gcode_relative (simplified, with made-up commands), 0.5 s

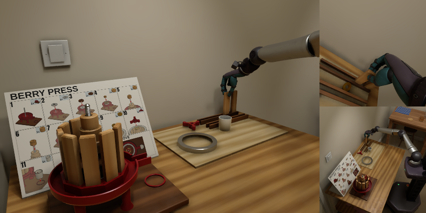R 662 -500 135, 17 -5 -98, 93 -31 17, 10, tips 15 34 125, 23 60 125, 6 58 126, -10 40 66, -21 39 59. Base. Camera 187 526 402, 64 -71 -29, -75 -66 -3

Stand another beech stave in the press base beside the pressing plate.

G91 G1 X0.7 Y-0.1 Z6.6 A0.0 B0.0 C0.0 S0.0
M100 (thumb) 2.0 22.4 -7.2
M100 (index) -1.6 -7.1 -3.9
M100 (middle) -0.9 -11.3 -4.3
M100 (ring) 0.0 0.0 -3.9
M100 (little) -0.3 0.0 -3.0
